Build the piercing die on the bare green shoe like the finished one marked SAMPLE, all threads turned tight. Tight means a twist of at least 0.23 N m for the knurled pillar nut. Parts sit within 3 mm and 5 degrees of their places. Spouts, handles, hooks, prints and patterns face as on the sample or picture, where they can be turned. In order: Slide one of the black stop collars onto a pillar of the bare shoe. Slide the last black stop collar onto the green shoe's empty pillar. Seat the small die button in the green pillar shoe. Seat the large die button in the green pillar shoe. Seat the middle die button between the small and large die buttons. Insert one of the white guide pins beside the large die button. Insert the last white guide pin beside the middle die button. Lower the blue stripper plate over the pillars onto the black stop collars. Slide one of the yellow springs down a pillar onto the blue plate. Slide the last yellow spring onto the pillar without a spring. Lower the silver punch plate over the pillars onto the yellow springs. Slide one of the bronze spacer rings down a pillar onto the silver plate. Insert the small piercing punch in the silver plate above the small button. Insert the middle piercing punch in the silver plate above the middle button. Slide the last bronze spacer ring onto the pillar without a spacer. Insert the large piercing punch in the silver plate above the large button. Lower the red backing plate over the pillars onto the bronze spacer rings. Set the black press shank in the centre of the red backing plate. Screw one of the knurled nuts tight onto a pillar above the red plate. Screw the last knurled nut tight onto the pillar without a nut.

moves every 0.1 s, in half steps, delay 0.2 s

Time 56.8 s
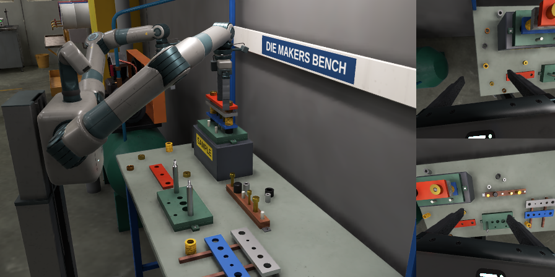C522 R515617632500600500511500401128e471564560 L450629752508599492546489412128e362579774

L482530548487466498500
L483534547486466496500
L486538544485466498500
L488542540486468499500
L492546536484468500500e488564519
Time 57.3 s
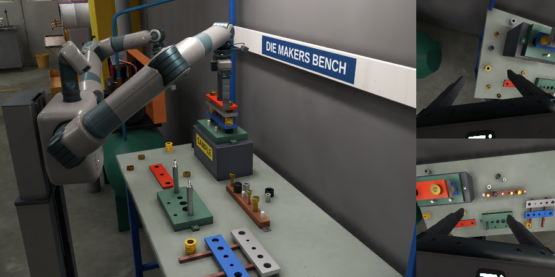C522 R515617632500600500511500401128e471564560 L447636763514598485565479427128e355591778

L495550531484468500500e493568519
L501554526483470502500e500574521
L507556520483472505500e507572520
L513558515483472505500e517572519
L518558511484474506500e524574518
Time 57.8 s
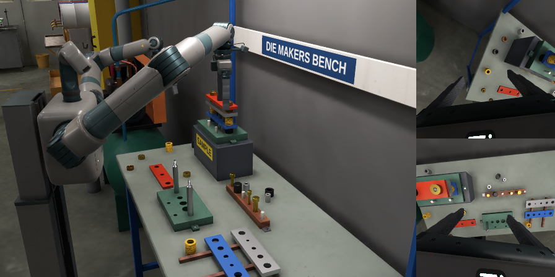C522 R515617632500600500511500401128e471564560 L447646769518595476579472446128e352605782

L524558503484476506500e529574517
L528556499485478508500e539570516
L534554494488480508500e543568515
L540550488488480508500e552558513
L545548484490482509500e555554510
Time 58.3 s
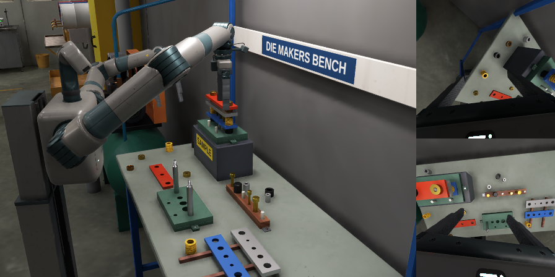C522 R515617632500600500511500401128e471564560 L452659771518593468588470464128e358618785

L547544480491482511500
L550538477494484511500
Re502504506 L551532476495486510500e568534504
L554528473498486510500e568526501
Re502502506 L557522474501486510500e571514499
